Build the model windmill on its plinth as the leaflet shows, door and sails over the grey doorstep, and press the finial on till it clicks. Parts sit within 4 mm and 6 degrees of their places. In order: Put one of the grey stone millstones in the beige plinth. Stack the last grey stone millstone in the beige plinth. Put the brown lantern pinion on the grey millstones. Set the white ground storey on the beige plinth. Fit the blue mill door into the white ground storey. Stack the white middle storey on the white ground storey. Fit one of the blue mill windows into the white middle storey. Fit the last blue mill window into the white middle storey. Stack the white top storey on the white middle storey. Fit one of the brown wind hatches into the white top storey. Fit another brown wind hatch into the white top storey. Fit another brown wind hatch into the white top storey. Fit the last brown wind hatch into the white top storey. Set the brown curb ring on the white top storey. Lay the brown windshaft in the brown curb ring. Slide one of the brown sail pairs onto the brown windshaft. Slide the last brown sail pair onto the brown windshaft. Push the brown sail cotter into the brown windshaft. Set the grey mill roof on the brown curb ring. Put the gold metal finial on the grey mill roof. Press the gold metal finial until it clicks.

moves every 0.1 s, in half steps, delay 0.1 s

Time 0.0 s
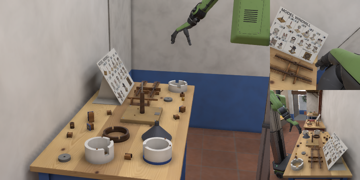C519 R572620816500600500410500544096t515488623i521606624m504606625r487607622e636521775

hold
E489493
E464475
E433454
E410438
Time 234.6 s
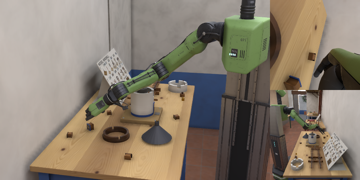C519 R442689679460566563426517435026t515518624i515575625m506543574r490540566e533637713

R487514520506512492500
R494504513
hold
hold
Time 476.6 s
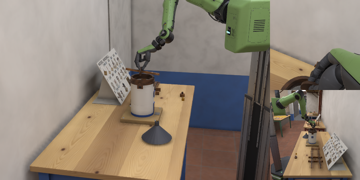C519 R508637727484596477403490524001t514537624i524553625m506553625r490543556e558534770

R515512494498496494500
R503504497499498498500
hold
R500500500
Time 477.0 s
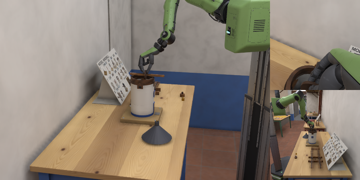C519 R513640725491596474402496520001t514537624i524553625m506553625r490543556e558535772

hold
R500496500e500496500
R500490500e500490500
R500490500e500490500
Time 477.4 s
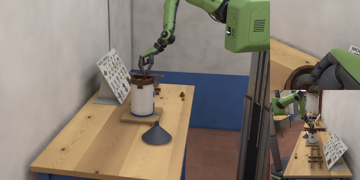C519 R513640725491596474402496520001t514537624i524553625m506553625r490543556e558535772

hold
hold
hold
R500506500499502498500
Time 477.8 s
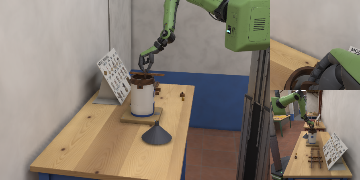C519 R513639725491596474402496520001t514537624i524553625m506553625r490543556e558534772

R502510499499506498500t502512496m499494497
R502512499501508498500
R501510498501506498500
R499506498
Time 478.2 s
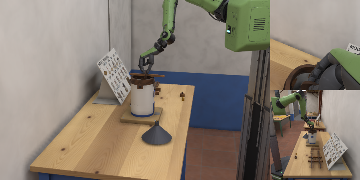C519 R513641725491596475403497524001t514537624i524553625m506553625r490543556e556534769

hold
R501504502
R500506500499502498500
R499506498
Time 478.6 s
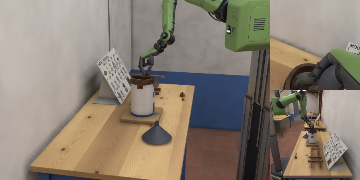C519 R513642726492597475403498525001t514537624i524553625m506553625r490543556e554533767

R499504496502500499500
R500502500
hold
hold
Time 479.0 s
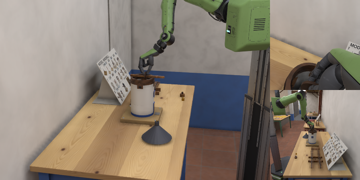C519 R513642725492597476403499525001t514537624i524553625m506553625r490543556e552533765

R500502500499500498500
R500506500
R500510500501500498500
hold
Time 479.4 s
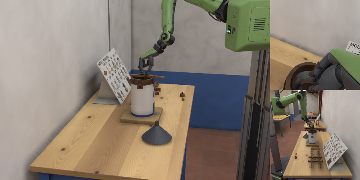C519 R513643725493597476403499525001t515537624i524553625m506553624r490543556e552533765

hold
hold
R499502498
R499500498
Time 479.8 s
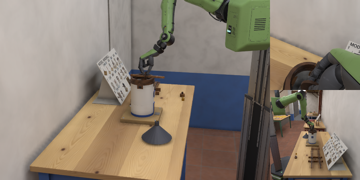C519 R513643725493597476403499525001t515537624i524553625m506553624r490543556e552533764

R500496500498500501500
R500494500
hold
hold
